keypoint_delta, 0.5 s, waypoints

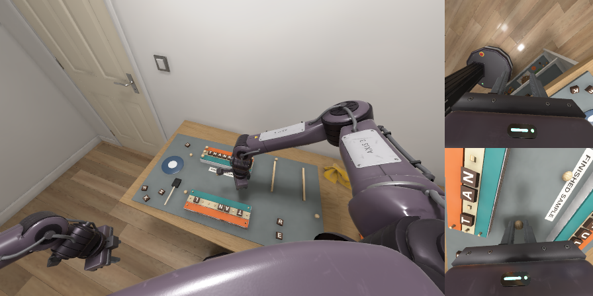R 77 699 341, 0 100 0, -16 0 99, 18. L -383 667 69, 0 100 -1, -35 1 94, 47. Base. Head -14 50. Camera 1576, 0 77 64, 100 0 0

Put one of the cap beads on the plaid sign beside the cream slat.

R536482376488500517511500481 L500500500 B500500500
